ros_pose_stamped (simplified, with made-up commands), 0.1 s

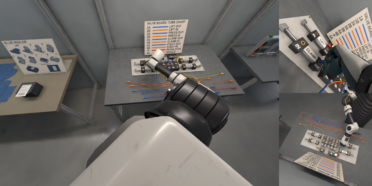R 407 -612 70, -12 -23 -97, 87 -50 1, 0, tips 17 35 106, 19 55 108, 6 44 71, -10 40 64, -21 39 57. Base. Head -45 60. Camera 38 -52 695, 35 -35 -87, -71 -71 0
pose: {position: {x: 0.4068, y: -0.6124, z: 0.0705}, orientation: {x: 0.858, y: 0.497, z: -0.111, w: 0.069}}
gripper: {position: 0.0000}
thumb: {thumb_x: 0.0175, thumb_y: 0.0348, thumb_z: 0.1059}
index: {index_x: 0.0190, index_y: 0.0555, index_z: 0.1077}
middle: {middle_x: 0.0063, middle_y: 0.0440, middle_z: 0.0708}
ring: {ring_x: -0.0101, ring_y: 0.0401, ring_z: 0.0637}
little: {little_x: -0.0211, little_y: 0.0392, little_z: 0.0573}
base: {forward: 0.0000, left: 0.0000, turn_left: 0.000}
head: {pan: -0.784, tilt: 1.047}

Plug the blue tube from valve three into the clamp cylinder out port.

pose: {position: {x: 0.4041, y: -0.6108, z: 0.0594}, orientation: {x: 0.858, y: 0.497, z: -0.112, w: 0.066}}
thumb: {thumb_x: 0.0177, thumb_y: 0.0390, thumb_z: 0.1043}
index: {index_x: 0.0194, index_y: 0.0513, index_z: 0.1064}
middle: {middle_x: 0.0063, middle_y: 0.0439, middle_z: 0.0707}
ring: {ring_x: -0.0103, ring_y: 0.0402, ring_z: 0.0639}
little: {little_x: -0.0207, little_y: 0.0392, little_z: 0.0573}
base: {forward: -0.0001, left: -0.0001, turn_left: 0.000}
